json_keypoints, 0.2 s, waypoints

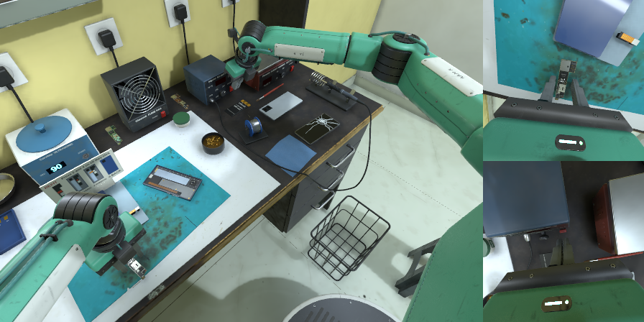R 811 -392 58, 38 -6 -92, -14 -99 0, 1. L 606 202 15, 0 0 -100, 5 -100 0, 32. Base. Camera 271 200 621, 42 -48 -77, -76 -65 -2
{"right": {"points": [765.2, -385.7, 169.0, 812.6, -381.9, 58.3, 809.7, -403.1, 58.4]}, "left": {"points": [606.6, 202.2, 135.0, 607.7, 175.7, 15.1, 605.2, 227.7, 14.9]}, "base": [0.0, 0.0, 0.000]}

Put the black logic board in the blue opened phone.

{"right": {"points": [731.9, -360.7, 185.6, 793.0, -341.2, 80.5, 785.6, -395.9, 80.5]}, "left": {"points": [605.7, 202.7, 132.2, 606.9, 176.2, 12.3, 604.4, 228.2, 12.1]}, "base": [0.0, 0.1, 0.000]}
